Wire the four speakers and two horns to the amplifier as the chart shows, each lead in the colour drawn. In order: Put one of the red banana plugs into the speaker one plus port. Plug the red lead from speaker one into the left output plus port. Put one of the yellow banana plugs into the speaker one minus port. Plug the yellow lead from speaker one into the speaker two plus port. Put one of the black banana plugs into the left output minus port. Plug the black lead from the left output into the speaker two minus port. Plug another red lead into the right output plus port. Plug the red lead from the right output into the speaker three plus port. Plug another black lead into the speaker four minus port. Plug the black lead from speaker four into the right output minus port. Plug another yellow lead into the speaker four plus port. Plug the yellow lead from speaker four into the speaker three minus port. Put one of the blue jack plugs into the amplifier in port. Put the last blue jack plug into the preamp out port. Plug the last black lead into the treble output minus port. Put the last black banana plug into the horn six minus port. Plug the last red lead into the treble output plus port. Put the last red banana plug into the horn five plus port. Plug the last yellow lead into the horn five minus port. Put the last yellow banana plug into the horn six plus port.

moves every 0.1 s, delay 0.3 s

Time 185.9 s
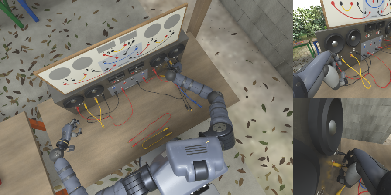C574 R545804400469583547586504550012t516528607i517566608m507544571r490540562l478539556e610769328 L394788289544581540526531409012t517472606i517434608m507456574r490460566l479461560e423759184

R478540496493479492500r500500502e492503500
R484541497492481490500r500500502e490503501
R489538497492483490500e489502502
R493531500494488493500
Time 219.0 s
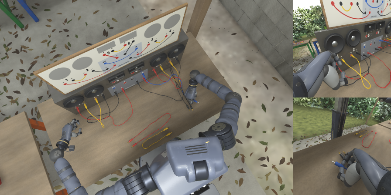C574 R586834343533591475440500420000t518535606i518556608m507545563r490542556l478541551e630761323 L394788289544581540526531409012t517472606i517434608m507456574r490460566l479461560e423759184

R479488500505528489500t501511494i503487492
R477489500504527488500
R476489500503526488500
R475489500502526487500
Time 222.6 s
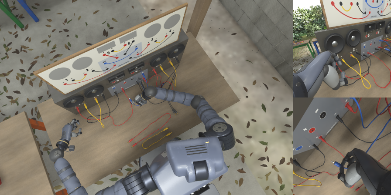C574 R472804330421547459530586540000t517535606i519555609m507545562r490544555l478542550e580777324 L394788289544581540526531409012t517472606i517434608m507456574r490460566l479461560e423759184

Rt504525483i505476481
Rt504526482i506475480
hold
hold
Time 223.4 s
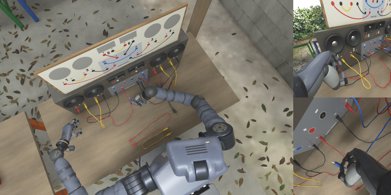C574 R472804330421547459530586540000t516536607i519555609m507545562r490543556l478542551e579777324 L394788289544581540526531409012t517472606i517434608m507456574r490460566l479461560e423759184

R496500499499503501500
R492500500499507501500t505525483i506476481
R485499500498512501500t504521486i505479484
R477499500497517502500t503519489i504481487r500501500
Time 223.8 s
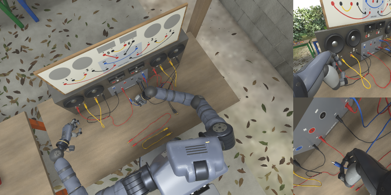C574 R472804330421546460531587539000t516536607i519555609m507545562r490543556l478542551e579777324 L394788289544581540526531409012t517472606i517434608m507456574r490460566l479461560e423759184

R472499502496522504500t504521487i505479485
R468499505496525505500t504523484i505477482
R464500511496524505500t505526482i506475480e469501487
R462500516497520505500t505527481i506475479
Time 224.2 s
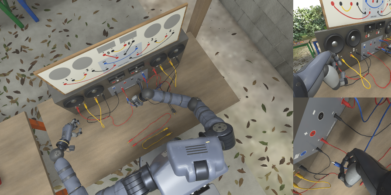C574 R461804332411541482536590525000t516536607i519555609m507545562r490544556l478542551e572780320 L394788289543581540526531409012t517472606i517434608m507456574r490460566l479461560e423759184

R466501521498512503500
R472502523
R481502519500502501500e482486506
R490501512e491490507
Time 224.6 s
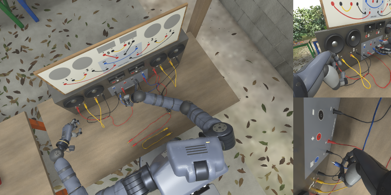C574 R448804339407536501536593513000t516536607i519555609m507545562r490544556l478542551e559778316 L394788289543581540526531409012t517472606i517434608m507456574r490460566l479461560e423759184

R497500506t505525482i506475480e496494505
Rt504521486i505479484m500500499r500500499l500500499
Rt504517490i504482488m500501498r500501498
Rt503514492i503485491m500500499r500500499
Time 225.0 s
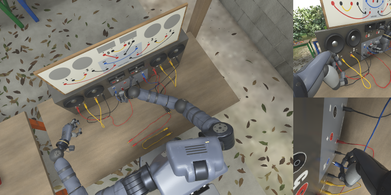C574 R442805345406535502535593513000t516536607i519555609m507545562r490544556l478542551e554774318 L394788289544581540526531409012t517472606i517434608m507456574r490460566l479461560e423759184

hold
Rm500499501
R500500500
hold
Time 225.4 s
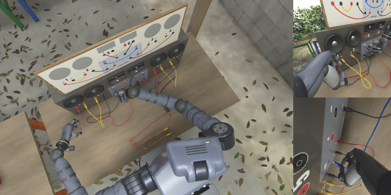C574 R443804345406535502535593513000t516535607i519555609m507545562r490544555l478542550e554774318 L394788289544581540526531409012t517472606i517434608m507456574r490460566l479461560e423759184

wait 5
R500500500501500500500
R500500501503499501500
R501500501505498502500
R500500502
R499500503
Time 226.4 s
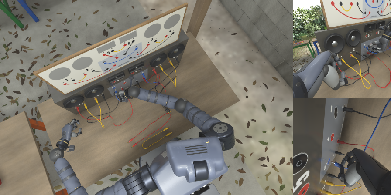C574 R442804345406535502535593514000t516535607i519555609m507545562r490544555l478542550e554774318 L394788289544581540526531409012t517472606i517434608m507456574r490460566l479461560e423759184

R498499504500501500500
R498499504500502500500
R499498504501503501500
R501498505501504501500
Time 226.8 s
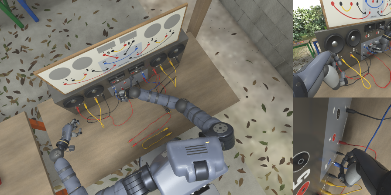C574 R442805347406533502533593518000t516535607i519555609m507545562r490544555l478542550e555774318 L394788289544581540526531409012t517472606i517434608m507456574r490460566l479461560e423759184

R501499504501503501500
R500499503i503484490m500500501r500500501l500499501
Rt504518489i504482487
Rt504520487i504480485
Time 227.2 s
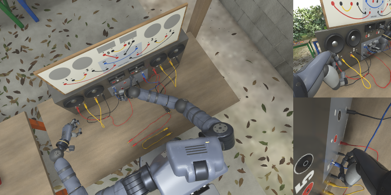C574 R442804349406532507533593518000t516535607i519555609m507545562r490544555l478542550e554774318 L394788289544581540526531409012t517472606i517434608m507456574r490460566l479461560e423759184

Rt504523485i505478483l501500500
R500499501500501500500t506529478i507473476
R500499503499504499500t507531474i508471472
R499498505499505499500t507530475i508471473
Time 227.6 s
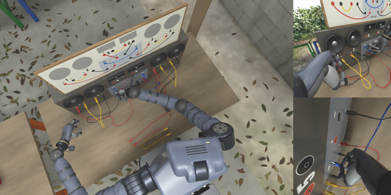C574 R442804349406532507533593518000t516536607i519555609m507545563r490543556l478542551e554774318 L394788289544581540526531409012t517472606i517434608m507456574r490460566l479461560e423759184

R498498506498506499500t506527480i507473478m500500499r500500499e494494504
R497499507498506498500t506527480i507473478e494491506
R496499508497504498500t507529476i507471474e492489507
R495499508497501499500t509530475i508470473e493488507
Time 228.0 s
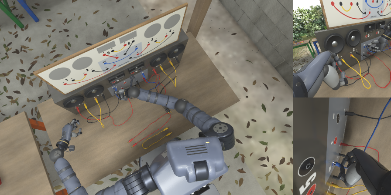C574 R442803350406533512534593515000t515537606i518556609m507545563r490543556l478542551e553773318 L394788289544581540526531409012t517472606i517434608m507456574r490460566l479461560e423759184

R495499508498500499500m500500501e494489506
R496499506e495491505
R498500504r500500501
R499500503499500500500
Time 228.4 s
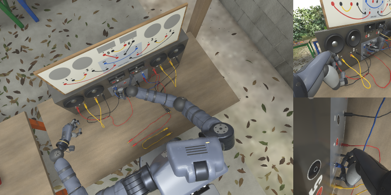C574 R441803353408535515537592510000t512538606i519556608m507545562r490543555l478542550e551769321 L394788289543581540526531409012t517472606i517434608m507456574r490460566l479461560e423759184

hold
hold
R503500495e502505497
R506500489e505513491
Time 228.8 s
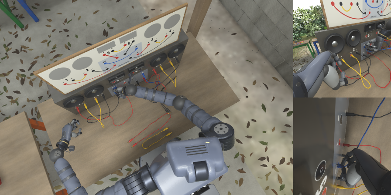C574 R440803354408536515537592509000t510538606i519556608m507545563r490543556l478542551e550768321 L394788289544581540526531409012t517472606i517434608m507456574r490460566l479461560e423759184

R508500484e506518486
R510501479500499499500t511528477i507471475r500500499e507519485
R517503471502496495500t510524481i506474479m500501498l500501499
R522506466503491490500t510521485i505477484r500501498
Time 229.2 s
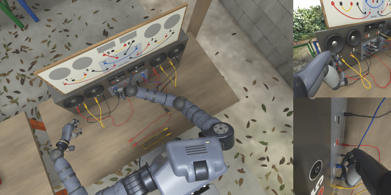C574 R442803351408536515537592509000t511538606i519556608m507545563r490543556l478542551e552773318 L394788289544581540526531409012t517472606i517434608m507456574r490460566l479461560e423759184

R521510471504485484500t509517489i504480488
R517514478505479480500t509520487i504479486
R514516483506477478500t509523483i505477482m500499501r499500500l500500501
R514518484507477478500t510527480i506475479r499499501e491486509
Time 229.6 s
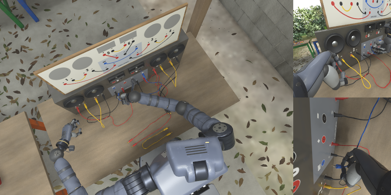C574 R450805338411545508545588516000t511537606i519555608m507546561r490544555l478543550e556777316 L394788289544581540526531409012t517472606i517434608m507456574r490460566l479461560e423760184

R518519483510478478500t511529477i507473476e493489507
R522519483514480479500e496493504
R524518483518482481500t510525481i506476480
R526517483520483483500t509524483i505478483
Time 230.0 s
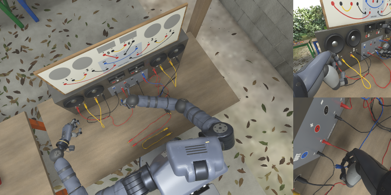C574 R457813330431571487561567542000t511537607i519554609m507545562r489543555l477543550e553773319 L394788289544581540526531409012t517472606i517434608m507456574r490460566l479461560e423759184

R526516484522484485500t508520487i504481487m500501499r500501499l501500499
R524515486523484487500t508517489i503484489
R519516488521485489500t508518488i504483488m499500500l501500500
R515516490518487491500t508522485i504480485e497500498
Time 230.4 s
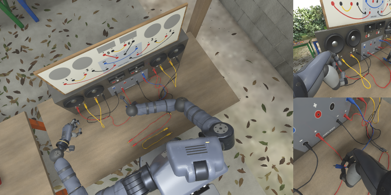C574 R470823322458591497558529576000t511536607i519554609m507545562r489543555l477543550e554773319 L394788289544581540526531409012t517472606i517434608m507456574r490460566l479461560e423759184

R510515493511492494500t509525482i505478482m500499501r500499501l500499501e498501498
R506513497t507521486i504481486e500503497
R503508499t507517489i503484489
R501502500
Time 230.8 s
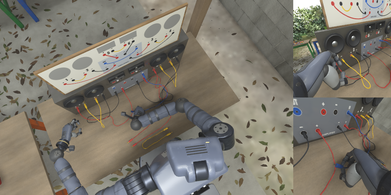C574 R477830319469594515545500590000t512536607i519554609m506545562r490544555l478542550e554773319 L394788289544581540526531409012t517472606i517434608m507456574r490460566l479461560e423759184

hold
hold
R500502500
R500504500
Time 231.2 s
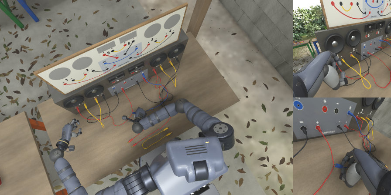C574 R478832318470594515545500590000t513536607i519554609m507545562r490543556l477542551e554774318 L394788289544581540526531409012t517472606i517434608m507456574r490460566l479461560e423759184

R500505500
R500505500
R500506500
R500506499
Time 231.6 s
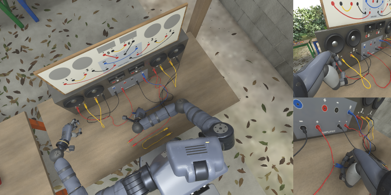C574 R478833318470594515545500589000t513536607i519554609m507545562r490543556l477542551e554775318 L394788289544581540526531409012t517472606i517434608m507456574r490460566l479461560e423759184

R501506500
R501505500
R500505500
R500506500
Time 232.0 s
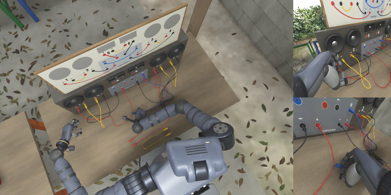C574 R478835318470594515545500590000t513536607i519554609m507545562r490543556l477542551e554775316 L394788289544581540526531409012t517472606i517434608m507456574r490460566l479461560e423759184

R500506500
R500506500
R501505500
R501504500t505519488i503483488
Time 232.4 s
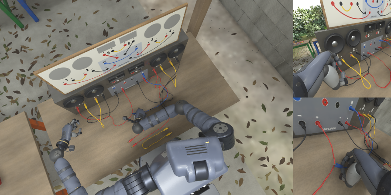C574 R478838318470594515545500590000t513536607i519554609m507545562r490543556l477542551e554776316 L394788289544581540526531409012t517472606i517434608m507456574r490460566l479461560e423759184

Rt506522486i504480486
Rt506525483i504478483
Rt507528480i505476480
R501501500t506522486i504481486
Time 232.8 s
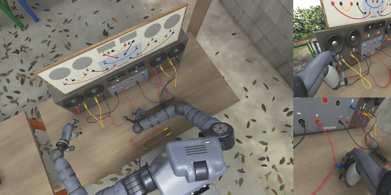C574 R478839318470594515545500589000t513535606i519554608m507545562r490543556l477542551e554776315 L394788289544581540526531409012t517472606i517434608m507456574r490460566l479461560e423759184

Rt503506497i501494497
R499499500t503494503i499505502
Rt503493503i499506502
Rt502493502i499507501
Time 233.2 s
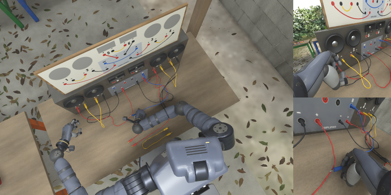C574 R478840318470594515545500589000t509541604i520550607m507545562r490543556l477542551e554777315 L394788289544581540526531409012t517472606i517434608m507456574r490460566l479461560e423759184

R500498500t501493501i499507500m500500501
R500496500t503489501i499510499m500499505r500499502l500499501
R500493500t504495500m500499508r500498506l501498505
R502488499t504499500i499505500m500499509r500499505l501499504e500495506
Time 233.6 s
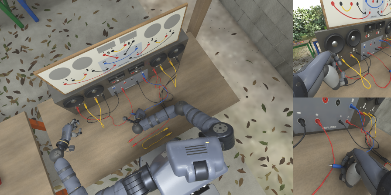C574 R478839318470594515545500589004t512532607i519558608m507545562r490543556l477542551e554777315 L394788289544581540526531409012t517472606i517434608m507456574r490460566l479461560e423759184

R507480497r501497505l501499506e503494510
R511477495m500500504r500498504e506495510
R508485497l501499504
R503495499r500500502
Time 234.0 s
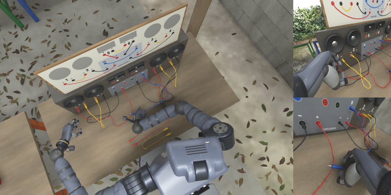C574 R478835318470594515545500589012t516527607i518565608m507543571r490541561l478540555e554775317 L394788289544581540526531409012t517472606i517434608m507456574r490460566l479461560e423759184

hold
Rr500501501
R499499500500499500500m500500501r500501501
R499496500501496501500
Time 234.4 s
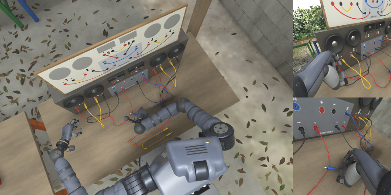C574 R481830317470594515545500589012t517528607i517566608m507543573r490539565l479539559e556774319 L394788289544581540526531409012t517472606i517434608m507456574r490460566l479461560e423759184

R499494501501492502500
R496497503501486503500
R493502503501483504500
R495506502501486504500
